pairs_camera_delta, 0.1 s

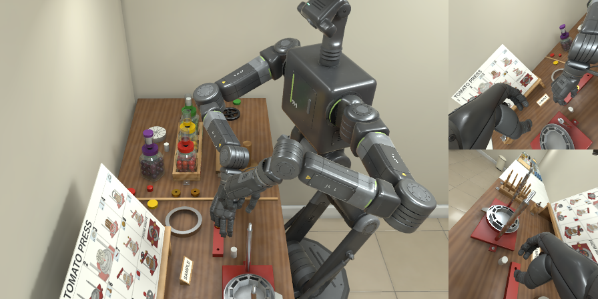R 16 240 1418, 0 78 63, -27 61 -75, 30, tips 15 24 125, 24 69 125, 6 69 126, -10 40 66, -21 38 59. L 42 147 1182, 0 77 63, 97 15 -18, 26, tips 14 -26 124, 24 -67 125, 6 -67 125, -10 -40 66, -22 -39 60. Base. Camera 1191, 0 -78 -63

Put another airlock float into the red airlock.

R: position x=+13 y=+41 z=+8 rotation rx=+0.1 ry=+2.0 rz=+2.3 grip=+1 thumb thumb_x=+0 thumb_y=+0 thumb_z=+0 middle middle_x=+0 middle_y=+1 middle_z=+0 ring ring_x=+0 ring_y=+0 ring_z=+0 little little_x=+1 little_y=+0 little_z=-1 | L: position x=+0 y=+0 z=+0 grip=+1 thumb thumb_x=+0 thumb_y=+0 thumb_z=+0 index index_x=+0 index_y=+0 index_z=+0 middle middle_x=+0 middle_y=+0 middle_z=+0 ring ring_x=+0 ring_y=+0 ring_z=+0 little little_x=+0 little_y=+0 little_z=+0 | base forward=+0 left=+0 turn_left=+0.0
